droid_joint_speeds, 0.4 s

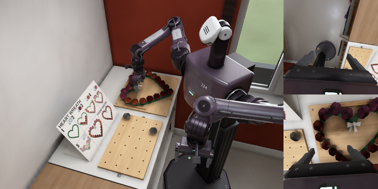R joints 72 125 -94 123 -69 -2 -44, 190 -509 142, 0 -1 -100, -74 -67 1, 110. L joints 165 50 -141 125 -78 42 -165, 371 256 384, 0 0 -100, 72 -70 0, 110. Torso joints 802. Base. Camera 768 614 1213, -34 -65 -67, -87 50 -4

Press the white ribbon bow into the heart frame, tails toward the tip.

[0.00, -0.02, 0.00, 0.05, 0.00, -0.02, 0.07, 0.00, 0.00, 0.00, 0.00, 0.00, 0.00, 0.00, 0.00, 0.00, 0.001, 0.000, 0.000, 0.000]
